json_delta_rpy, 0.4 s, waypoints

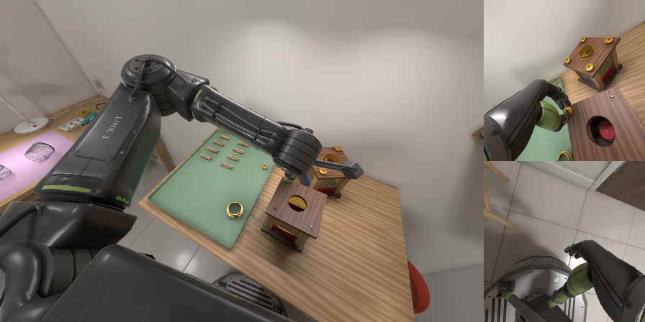R -63 -312 445, 37 52 -77, -37 -67 -64, 96, tips 15 -12 123, 21 106 124, 4 106 125, -13 107 122, -28 104 102. L 412 -18 1034, 0 0 -100, -100 2 0, 10, tips 14 -35 123, 24 -58 124, 6 -61 124, -10 -42 56, -22 -41 51. Base. Head 19 48. Camera 95 24 1424, 63 22 -74, 32 -95 0

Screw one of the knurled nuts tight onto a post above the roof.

{"right": {"position": {"x": 0.0, "y": -0.1, "z": -0.1}, "rotation": {"roll": -0.1, "pitch": 0.0, "yaw": 0.0}, "index": {"index_x": 0.0, "index_y": -0.1, "index_z": 0.0}, "ring": {"ring_x": 0.0, "ring_y": -0.1, "ring_z": 0.0}}, "left": {"position": {"x": 2.2, "y": 0.8, "z": -3.6}, "rotation": {"roll": 0.0, "pitch": 0.1, "yaw": -0.1}, "grip": 0.01, "thumb": {"thumb_x": 3.4, "thumb_y": -15.8, "thumb_z": -5.3}, "index": {"index_x": -1.2, "index_y": 5.5, "index_z": -2.1}, "middle": {"middle_x": -0.6, "middle_y": 7.7, "middle_z": -3.4}, "ring": {"ring_x": 0.2, "ring_y": 0.1, "ring_z": 0.0}, "little": {"little_x": 0.4, "little_y": 0.0, "little_z": 0.0}}, "base": {"forward": 0.1, "left": 0.0, "turn_left": 0.0}}
